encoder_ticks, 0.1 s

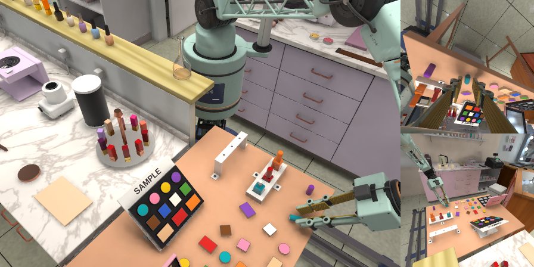R joints -39 62 74 -30 81 -29, 745 362 39, -8 -70 -71, 99 -11 0, 34. Torso joints 149. Base. Camera 1231 106 854, -68 -9 -72, -15 99 1
1605,2759,2889,1704,2965,1713,34,149,0,0,2048

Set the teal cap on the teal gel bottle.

1609,2759,2901,1701,2952,1717,34,149,0,0,2048
